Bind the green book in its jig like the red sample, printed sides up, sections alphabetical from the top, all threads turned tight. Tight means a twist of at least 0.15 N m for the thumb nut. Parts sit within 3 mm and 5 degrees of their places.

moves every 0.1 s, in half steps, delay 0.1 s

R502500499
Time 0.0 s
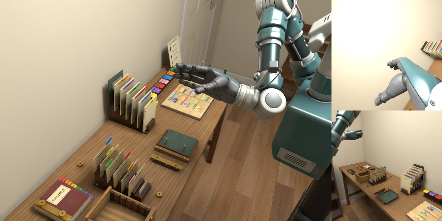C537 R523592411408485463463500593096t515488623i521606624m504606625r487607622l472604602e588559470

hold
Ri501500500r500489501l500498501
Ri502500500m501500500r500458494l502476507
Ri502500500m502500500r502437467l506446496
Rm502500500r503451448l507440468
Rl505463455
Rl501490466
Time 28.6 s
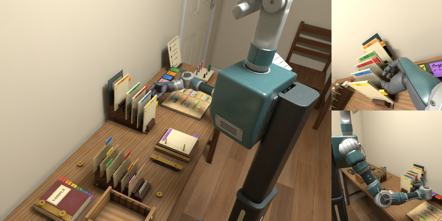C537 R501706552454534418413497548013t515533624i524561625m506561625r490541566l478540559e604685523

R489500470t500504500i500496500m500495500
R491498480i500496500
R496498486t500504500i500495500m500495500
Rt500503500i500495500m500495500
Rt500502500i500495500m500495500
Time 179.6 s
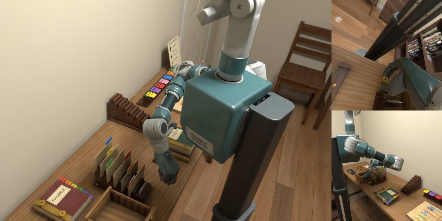C537 R519720436482598505575517436014t515530624i524558625m506560625r491541557l479540552e536651520

R525490552511432506500
R528488558510434502500t501511497i499495498m499494497r500502499l500501499e505474517
R529486566509434496500t500510498i499495499m499495498e513474520
R534484572509432491500t501511497e515466524
R534482577511432486500t501513497i499494498m500494498e503448521
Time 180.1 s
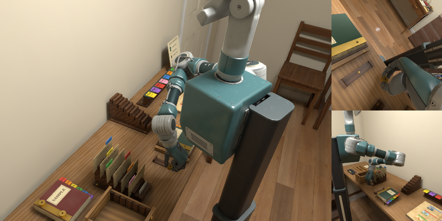C537 R525717449472596499596528490014t515530624i524558625m506559625r490543556l478542551e535643523

R536482580512434482500t501513496
R535482585513434479500t501514496i498492497m500492497
R538480586513432479500i498493498
R536484582513436479500
R532490573511442480500
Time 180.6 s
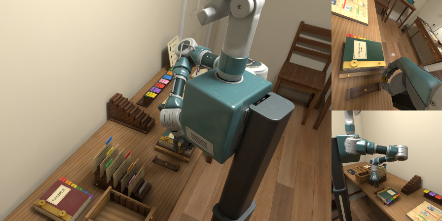C537 R536713472489599495584512553013t515530624i524558625m506559625r490543556l478542550e537629528

R523502553509458485500
R514514527506478493500
R505518507
R501512497502498499500t501509498i499495498m500494498
hold
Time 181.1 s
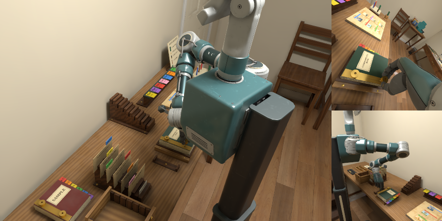C537 R541714484500600499565501576013t515530624i524558626m506559625r490543556l478542550e537624529

hold
hold
hold
R499504498500502500500
R500510500
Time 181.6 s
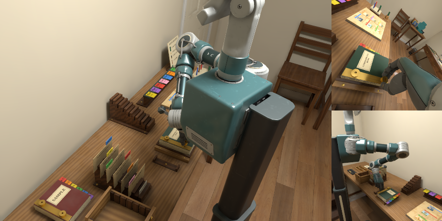C537 R541714484500600500564500577014t515529624i523557625m506559625r490543556l478542550e537625529

R502514499
R501516497
R501514497
R501510497
hold
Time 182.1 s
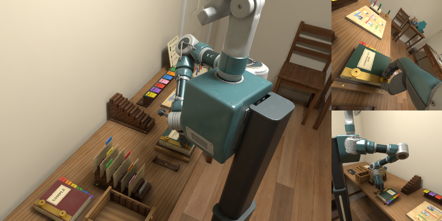C537 R542718484500600500565500576014t515529624i524557625m506559625r490543556l478542550e537627529

hold
R498500496t501511497m500494497
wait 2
R498500496500516500500t501512497m500493497
R498500496500534500500t500510498m500494497
R498500496500558500500t501511497m499493497
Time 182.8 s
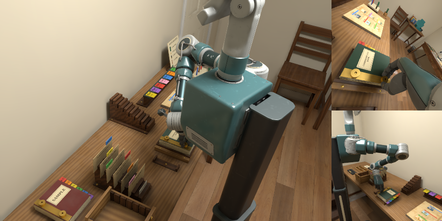C537 R542718484500600500570500572013t514530624i524558625m507560625r490543556l478542550e537628529

R501500497501578502500t502512496i499494498m499491496
R501500497501600502500t503513496i499493498
R502500495500612500500
R500500496498616501500t502512497i499494498
R500500496498616501500t502513496e607502529
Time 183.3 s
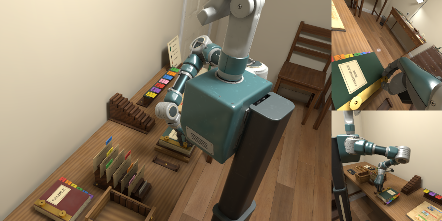C537 R541718484500600500599500511013t514531624i524558625m506559625r490543556l478542550e552630536

R500500496500618500500t502512497
R500500496500618500500t502509498i498496499m500494498
R500500496501616502500e626500508
R500500496501616502500
R500500496501616502500t502511497i499494498m500494497e625490491
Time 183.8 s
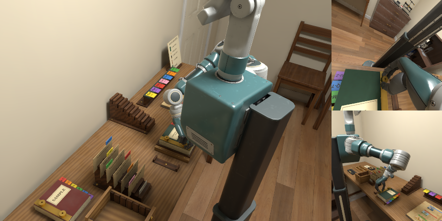C537 R541718484499600500561500421013t514530624i524558626m506559625r490543556l478542550e580631541

R500500496500616500500t501510497i499495498
R498502496500616500500t502511497
R500502496501614502500t502513497i499495498m500493497e611488469
R500500496501602502500t503515496i499494498
R499500494501588502500t503514496e580506463
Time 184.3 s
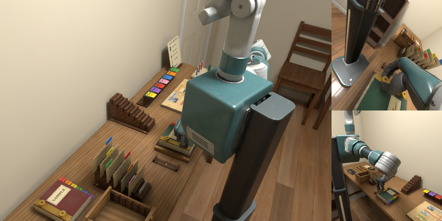C537 R541718484499600500456500410013t514530624i524557625m506559625r490543556l478542550e609629536

R498502495500580500500m499492496e575522458
R499502494500574500500
R499500494500570500500e552518464
R499500494502568499500
R499502494503570501500
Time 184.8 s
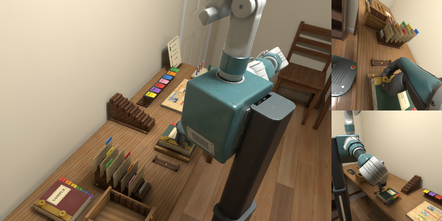C537 R541718485500600500410500456012t514530624i524557625m505559625r490543556l478542550e626632527

R499502494503572501500
R498500496501566502500t502508498i499497499m500496498
R498500496501548502500t500501500i500499500m500499500
R498500495501528502500t500499500i500501500m500501500
R498500496502512499500t501498500i500502500m500501500
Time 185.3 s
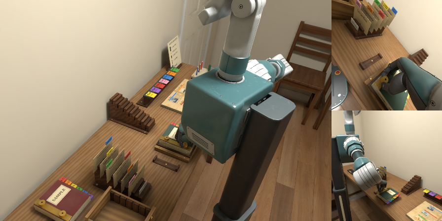C537 R541718485499600500400499506014t513530624i525558625m505560625r490543556l478542550e631637522

R498500496502496499500t501498500i500503500m500502500
R498500496502478499500t501498500i500503500m500502500
R499500498500462500500t501495500i500509500m500507500r500499502l500499501
R502500499499446498500t501496500r500498506l501498505
R502498499500436500500t501499500i499506500m501504500r500499504l500498504
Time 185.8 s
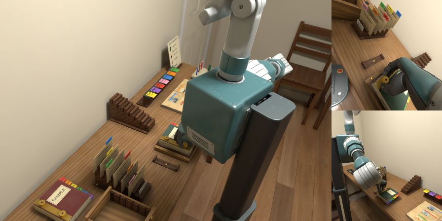C537 R541718484499600500400500491025t514525624i525565625m505566625r490542557l478541551e631637522

R499496498500434500500i499502500r500497504l501499506
R499496498500434500500r500498504
R499498498500436500500l501499504
R498498496500434500500r500500502l500500502
R500498496500424500500r500500502l500500501
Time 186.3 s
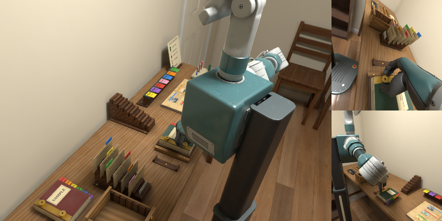C537 R541718485499600501420500440028t515525624i524568625m506568625r490539564l479539559e626632527

R499498494497412499500
R499500494497402499500r500501501
R499500494500388500500r500501501
R500498496500378500500
R500498496500374500500e381524527
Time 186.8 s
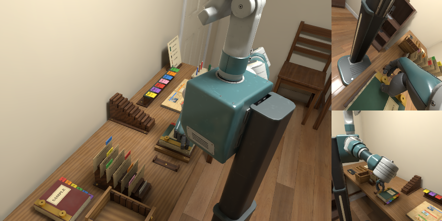C537 R541718484499600500480500402028t515525624i524568625m506568625r490540566l479539559e611636534

R499498498499374498500
R501500497501372497500
R501500497502372499500e377510504
R501500497502372499500
R501500497502374499500e380492492
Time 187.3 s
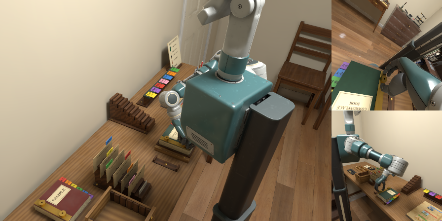C537 R541718484499600499578500438028t515525624i524568625m506568625r490540566l479539559e581641538

R501502497502374499500
R499500498502378499500t500504500i500496500m500497500
R501500497502394499500t500505500i500495500m500495500
R500502496500418500500t500505500i500495500
R501502497500446500500t500504500i500495500m500495500
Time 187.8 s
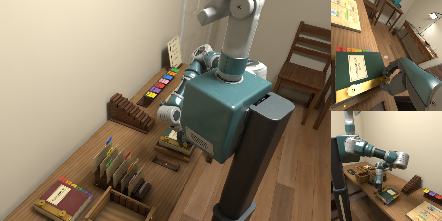C537 R541718484500600500590501543020t515529624i524564625m506564625r490540566l479539559e556639535

R499502498500468500500t500504500i500495500m500495500
R499500498500486500500t500499500i500499500m500495500
Rt500502499i500498499m500500499
Rt501508498i499496499m500498499r500500498l500500499
Rt501512497i499494498m500497498r500500497l501500497
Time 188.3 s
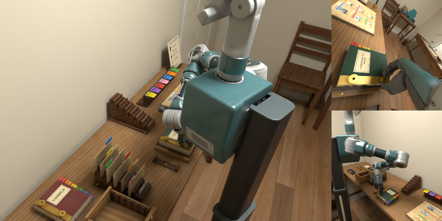C537 R541718484500600499579501561016t515530624i524562626m506561625r490540566l479539559e551639533

Rm500496498r500500497
R500500496503510501500i499494498m500495498r500500497l501500497
R500500496503526501500r500500497
R501500497500550500500t501510497i499493498r500500497l500500498
R501500497500574500500r500500497l500500498
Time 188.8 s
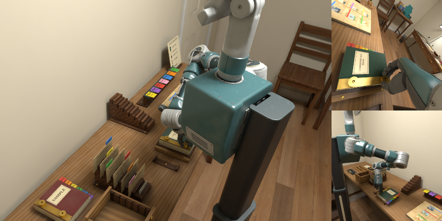C537 R541718484499600500586500551014t515532624i524561625m507561625r490540561l479539555e552639533

R501500497500596500500t502511497m499494498l500500498e565500519
R500500496500612500500r500501497l500501498
R498500496499620503500t502512497l500501498
R501500497499622503500i498493498
R501500497501622502500t501512496r499501499l500501499e616492510
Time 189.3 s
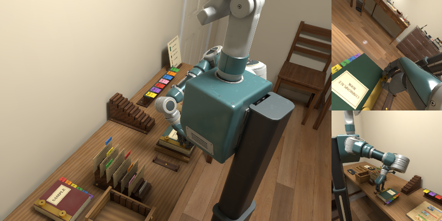C537 R541718484499600500593501464013t515532624i525561625m506560625r491541557l479541552e569640537

R501500497500624500500t501513496i498492498
R500500496500624500500t502514496r499501499l500501499
R500500496499624503500r500502499
R500500496501622502500e621476477
R500500496501622502500
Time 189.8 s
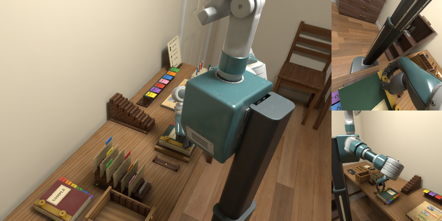C537 R541718485499600501512501401013t515532624i524560626m506559625r490543556l478542551e599638537

R500502496501614502500
R500502496501602502500
R500502496501592502500
R500502496501582502500e560494467
R500500496501572502500e553504466
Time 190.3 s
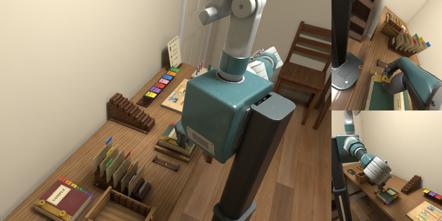C537 R541718485500600501428500430013t515532624i524560626m506559625r490543556l478542551e622633529

R499502494501568502500e546512466
R499502494500568500500
R499502494500570500500
R500500496500568500500t502510497i499495498m500496498
R498500496501554502500t501503499i500498499m500499499
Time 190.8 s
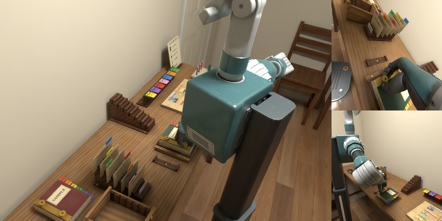C537 R541718485500600500402500483013t514532624i524560626m506560625r490543556l478542551e632635522

R498500496503534501500t500499500i500501500m500500499
R498500496503516501500t501498500i500501500m500501500
R498500496502502499500t501498500i500502500m500502500
R498502496500484500500t501498500i500503500m500502500
R498502496500466500500t501495500i500507500m500506500r500499502l500499501
